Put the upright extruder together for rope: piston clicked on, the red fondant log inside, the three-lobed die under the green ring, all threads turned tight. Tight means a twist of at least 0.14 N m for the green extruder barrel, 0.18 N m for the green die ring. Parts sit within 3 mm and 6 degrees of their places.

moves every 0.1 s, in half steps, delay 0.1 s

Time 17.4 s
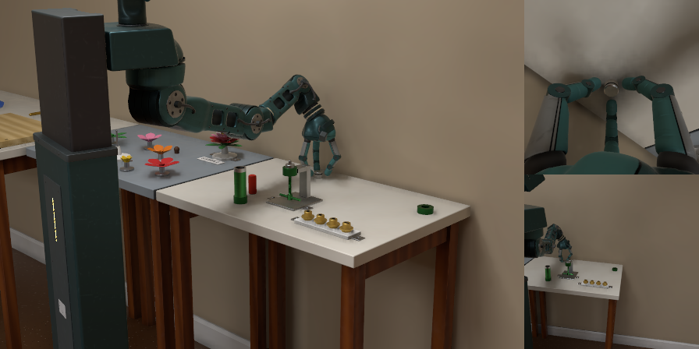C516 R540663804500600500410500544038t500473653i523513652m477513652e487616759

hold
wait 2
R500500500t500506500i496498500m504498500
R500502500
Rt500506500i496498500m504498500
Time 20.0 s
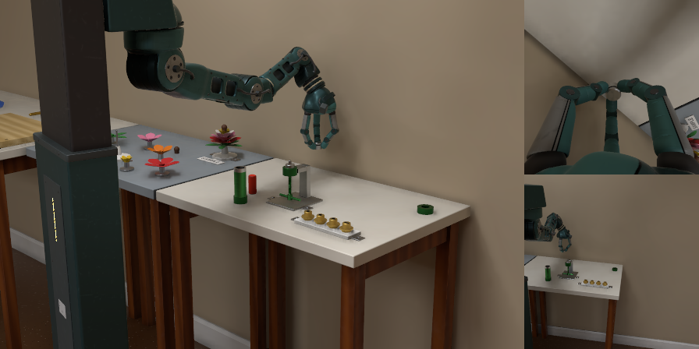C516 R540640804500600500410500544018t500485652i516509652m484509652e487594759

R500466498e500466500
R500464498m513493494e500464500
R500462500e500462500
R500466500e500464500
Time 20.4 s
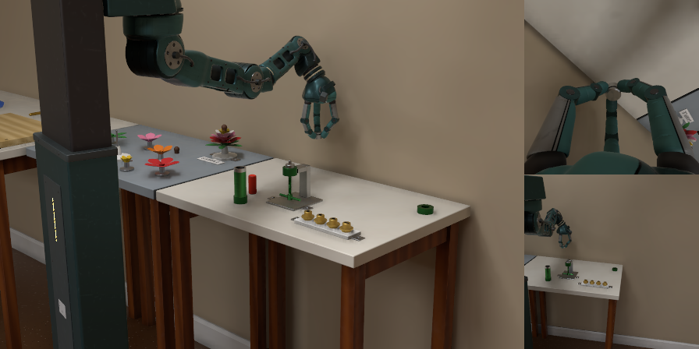C516 R540633804500600500410500544018t500485652i516509652m484509652e487586759

R500464500e500464500
R500462500m514493493e500462500
R500460500t500509496m514494493e500460500
R500460500e500460500
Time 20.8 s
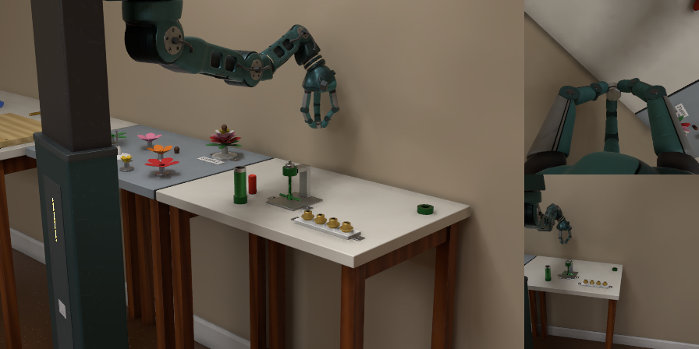C516 R540625804500600500410500544018t500485652i516509652m484509652e487578759

R500462500e500462500
R500464500m514494493e500464500
R500466500m514494493e500466500
R500464500m514494493e500466500
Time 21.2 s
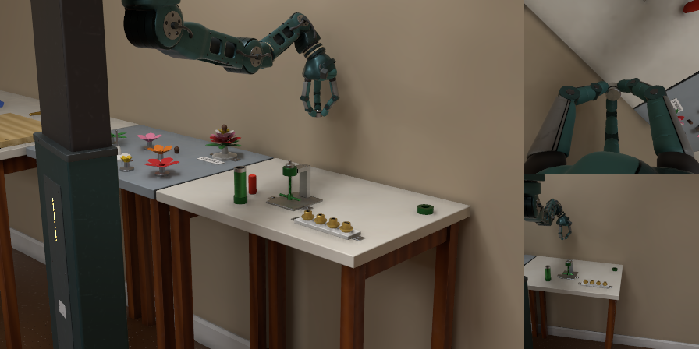C516 R540617804500600500410500544018t500485652i516509652m484509652e487570759

R500466500m514494493e500466500
R500464500m514494493e500464500
R500464500m514494493e500464500
R500466500i486493492m514494493e500466500
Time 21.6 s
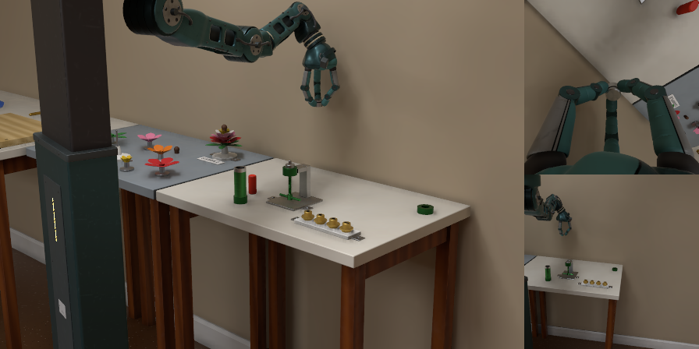C516 R540609804500600500410500544018t500485652i516509652m484509652e487563759

R500468498i486493492m514494493e498468500
R500464498i486493492m514494493e498464498
R500458500i486493493m514494493e500458500
R500458500i486493493m514494493e500458500
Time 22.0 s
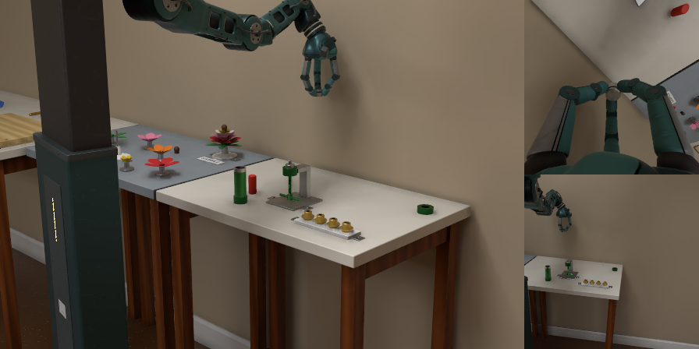C516 R540602804500600500410500544018t500485652i516509652m484509652e487555759

R498460500i486493493m514494493e500460500
R500460500i486493493m514494493e500460500
R500462500i486493493m514494493e500462500
R500462500i486493493m514494493e500462500
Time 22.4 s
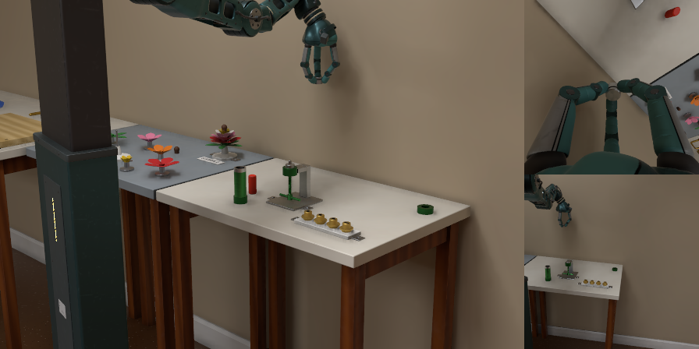C516 R540593804500600500410500544018t500485652i516509652m484509652e487546759

R500462500i486493493m514494493e500462500
R500466500i486493493m514494493e500464500
R500474500i486493493m514494493e498468498
R500482500i486493493m514494493e498474498
